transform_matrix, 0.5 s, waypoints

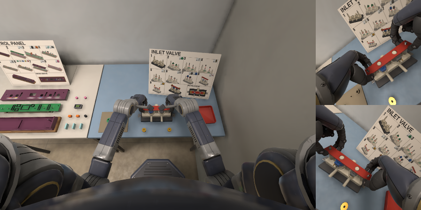R 455 -66 116, -2 13 -99, 99 15 0, 23, tips 16 26 124, 23 66 125, 6 63 125, -10 40 63, -21 40 57. L 452 82 116, -2 -13 -99, -99 13 1, 23, tips 16 -27 124, 24 -66 126, 6 -64 125, -10 -40 63, -21 -39 57. Base. Head 0 62. Camera 97 0 817, 47 0 -88, 0 -100 0
right matrix: -0.148 0.989 -0.023 0.455 0.980 0.149 0.133 -0.066 0.135 -0.003 -0.991 0.116; gripper: 0.023; thumb: 0.016 0.026 0.124; index: 0.023 0.066 0.125; middle: 0.006 0.063 0.125; ring: -0.010 0.040 0.063; little: -0.021 0.040 0.057
left matrix: -0.127 -0.992 -0.023 0.452 -0.982 0.129 -0.135 0.082 0.137 0.006 -0.991 0.116; gripper: 0.023; thumb: 0.016 -0.027 0.124; index: 0.024 -0.066 0.126; middle: 0.006 -0.064 0.125; ring: -0.010 -0.040 0.063; little: -0.021 -0.039 0.057
base: 0.000 0.000 0.000
head: 0.000 1.081

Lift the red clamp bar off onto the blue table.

right matrix: -0.148 0.989 -0.022 0.456 0.980 0.149 0.132 -0.066 0.134 -0.002 -0.991 0.142; gripper: 0.009; thumb: 0.017 0.045 0.118; index: 0.023 0.057 0.122; middle: 0.005 0.053 0.121; ring: -0.009 0.040 0.058; little: -0.021 0.040 0.053
left matrix: -0.128 -0.991 -0.022 0.453 -0.982 0.130 -0.135 0.082 0.136 0.004 -0.991 0.143; gripper: 0.008; thumb: 0.017 -0.046 0.118; index: 0.022 -0.054 0.123; middle: 0.006 -0.057 0.122; ring: -0.010 -0.040 0.059; little: -0.021 -0.040 0.053
head: -0.003 1.080
